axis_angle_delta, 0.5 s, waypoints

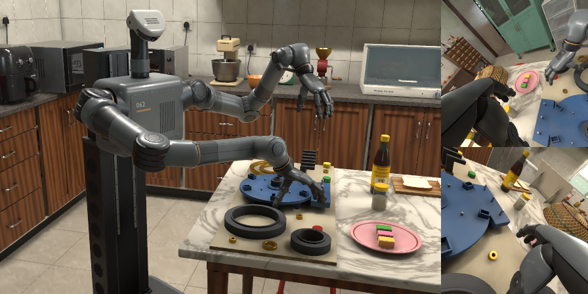R 594 171 86, 0 1 -100, 54 84 1, 96, tips 16 -26 116, 31 119 115, 6 121 116, -19 121 113. L 481 412 322, 0 0 -100, -97 26 0, 96, tips 17 13 122, 29 -106 123, 6 -107 125, -18 -107 121. Base. Camera 1292 -1014 681, -62 72 -29, 75 66 2

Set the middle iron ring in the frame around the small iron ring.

right position: 8.7 -7.3 -1.2; rotation: 0.00 -0.04 -1.00 15.8; thumb: 0.0 -0.2 -0.1; index: 0.0 0.1 0.0; middle: 0.0 0.1 0.0; ring: 0.0 0.0 0.0
left position: 0.0 0.0 0.0
base: 0.0 0.0 0.0
